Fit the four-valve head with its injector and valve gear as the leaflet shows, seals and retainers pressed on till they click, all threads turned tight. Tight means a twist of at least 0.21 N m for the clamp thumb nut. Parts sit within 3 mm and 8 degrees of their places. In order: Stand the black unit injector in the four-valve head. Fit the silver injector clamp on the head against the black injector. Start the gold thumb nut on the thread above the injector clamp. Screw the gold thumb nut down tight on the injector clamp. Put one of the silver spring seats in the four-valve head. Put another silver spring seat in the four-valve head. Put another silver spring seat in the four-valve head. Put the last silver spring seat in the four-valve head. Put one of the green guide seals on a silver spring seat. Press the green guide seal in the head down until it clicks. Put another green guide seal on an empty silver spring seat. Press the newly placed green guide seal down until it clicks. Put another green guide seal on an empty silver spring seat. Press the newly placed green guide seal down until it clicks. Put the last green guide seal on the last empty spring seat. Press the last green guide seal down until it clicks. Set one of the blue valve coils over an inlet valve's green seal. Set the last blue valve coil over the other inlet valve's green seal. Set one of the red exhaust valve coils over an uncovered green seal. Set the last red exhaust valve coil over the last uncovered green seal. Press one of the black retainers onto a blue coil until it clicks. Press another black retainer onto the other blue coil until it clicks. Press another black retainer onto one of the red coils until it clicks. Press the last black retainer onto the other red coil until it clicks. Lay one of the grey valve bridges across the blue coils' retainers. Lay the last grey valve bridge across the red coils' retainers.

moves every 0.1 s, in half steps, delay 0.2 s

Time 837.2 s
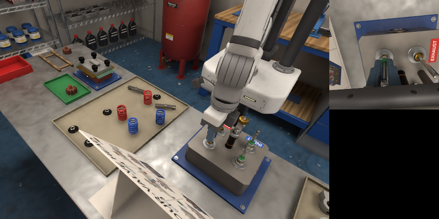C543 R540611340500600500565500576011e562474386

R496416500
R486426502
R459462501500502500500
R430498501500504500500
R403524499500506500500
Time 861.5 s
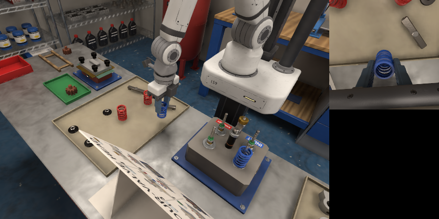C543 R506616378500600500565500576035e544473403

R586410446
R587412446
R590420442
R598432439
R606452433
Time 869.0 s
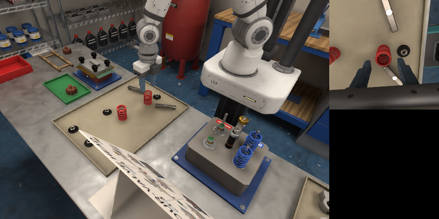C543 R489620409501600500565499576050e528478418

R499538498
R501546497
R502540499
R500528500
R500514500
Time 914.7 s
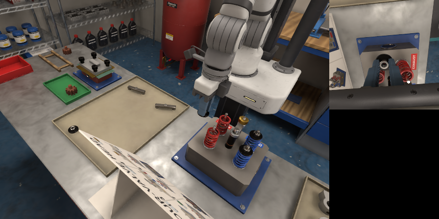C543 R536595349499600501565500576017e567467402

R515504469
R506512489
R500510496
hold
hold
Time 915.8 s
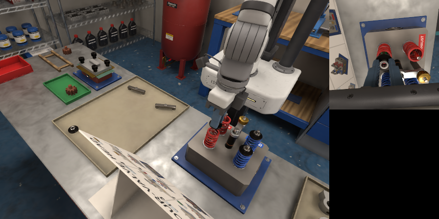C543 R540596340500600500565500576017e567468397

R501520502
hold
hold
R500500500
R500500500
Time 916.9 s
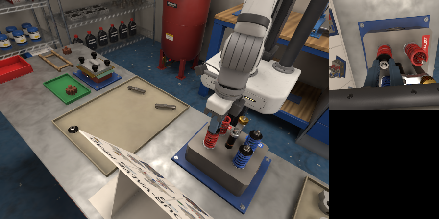C543 R540602340500600500565500576017e565470392

R500528500
R500530500
hold
hold
R500522500
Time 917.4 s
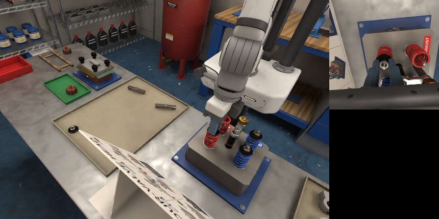C543 R540602340500600500565500576017e564471391

R500512500
R500504500
R500496500
hold
hold
hold
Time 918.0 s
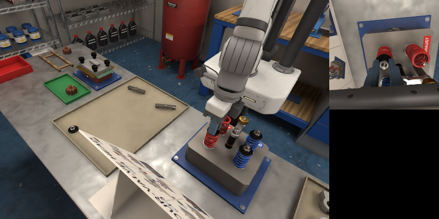C543 R540602340500600500565500576017e565471392

R500500500500500500512
hold
hold
hold
hold
hold
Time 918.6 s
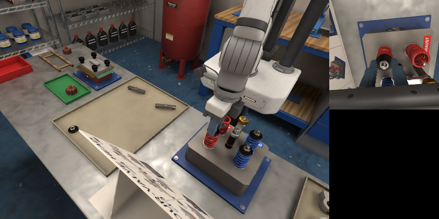C543 R540602340500600500565500576029e564471392

R500488500
R498474501500500500503
R493460503
R478456505500496500500
R448476510500488500500
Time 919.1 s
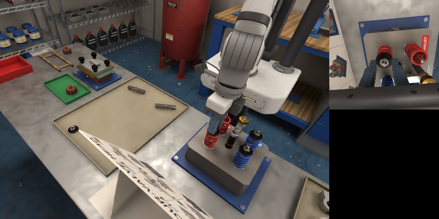C543 R540598341500600500565500576032e566469395

R419504519500482500500
R392524524500476500500
R379530528500472500500
R373532530500472500500
R371532529501472502500
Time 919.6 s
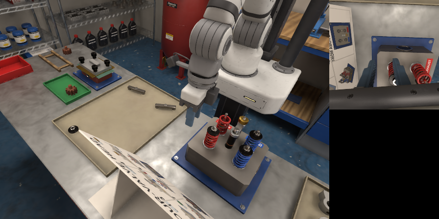C543 R518598345501600500550500586032e556471395

R371534529501472502500
R373534530501470502500
R373534530501470502500
R373532528501472502500
R371532529501472502500
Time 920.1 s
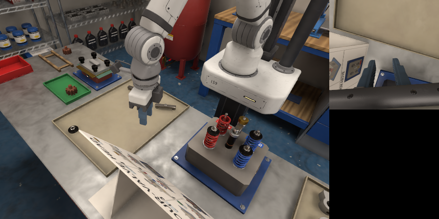C543 R484607353501600500526500597032e535482393

R371532529501472502500
R373534528501472502500
R373534528499470503500
R373532528499470503500
R376530527501472502500
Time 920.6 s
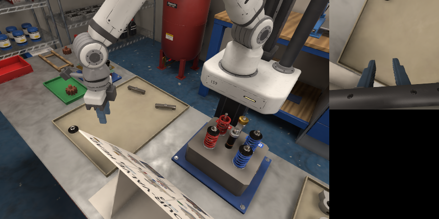C543 R450615360501600500500500600032e514498394

R392528524501476502500
R412524519500482500500
R440516513498488501500
R464510507499492503500
R484502503501496502500
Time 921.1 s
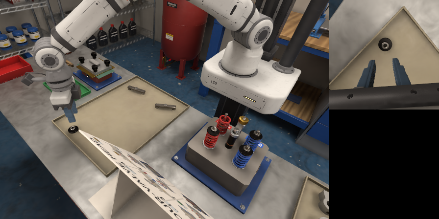C543 R425622366501600500481501598032e499518397

hold
hold
hold
R499508498
R501520497
R503538497
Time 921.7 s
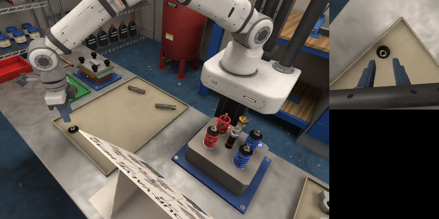C543 R423622366500600500479500598032e498520397

R504548498
R500550500
R500544500
R500534500
R500524500
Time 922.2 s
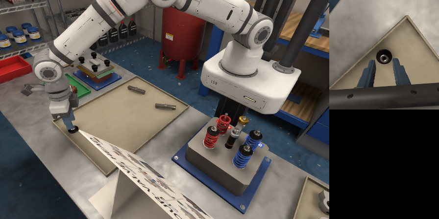C543 R423633365501600500479500598032e495526395

R500510500
hold
hold
hold
R500500500500498500468
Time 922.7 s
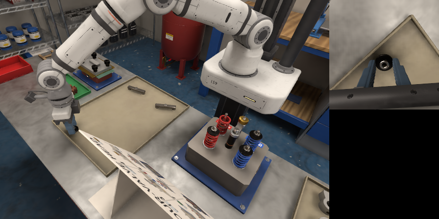C543 R423637365500600500479500598032e495528395

hold
hold
hold
hold
hold
R501498502
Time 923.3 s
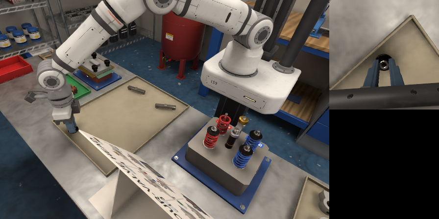C543 R423637365500600500479500598017e495528395

R501488502
R500472500
R506450499
R519434498500502500500
R552436494500510500500
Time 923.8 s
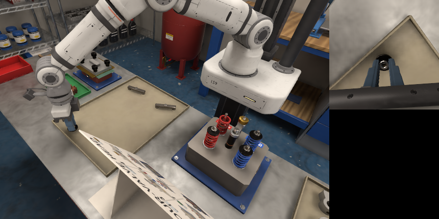C543 R423632365500600500479500598017e496524396

R588448491500520500500
R613458489500526500500
R626462488499526498500
R630464488499526498500
R630466488501526497500
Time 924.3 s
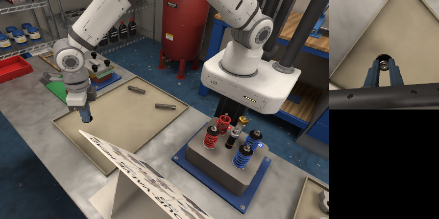C543 R446619363500600500495500600017e511501395

R630466486501526497500
R630466486499526498500
R630464488500526500500
R630464488500526500500
R630466486499528498500
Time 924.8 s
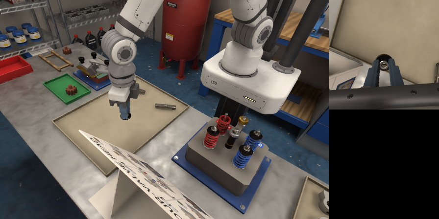C543 R480610360500600500519500598017e532482396

R630466486499528498500
R630466486501526497500
R631466485501526497500
R631466485499526498500
R630464486499526498500
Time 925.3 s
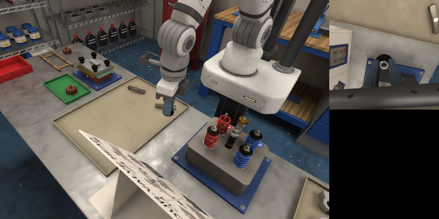C543 R515601357500600500543500590017e554470400

R628466487499526498500
R621468486499524498500
R600478488499520498500
R575488491501516497500
R543504494501510497500
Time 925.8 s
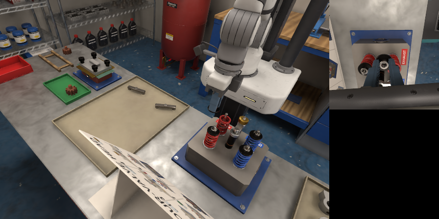C543 R546593355500600500561500579017e572464409

R517514494499504498500
R504512498
hold
hold
hold
